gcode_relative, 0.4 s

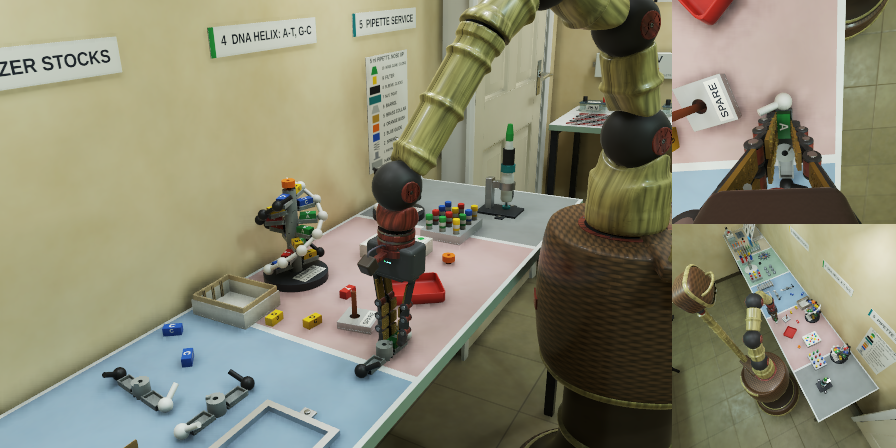R 470 349 34, 3 -2 -100, -91 41 -4, 17. Base. Camera 322 1284 603, 24 -91 -35, -97 -23 -5

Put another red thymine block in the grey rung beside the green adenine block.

G91 G1 X0.0 Y0.0 Z0.0 A0.0 B0.0 C0.0 S27.5
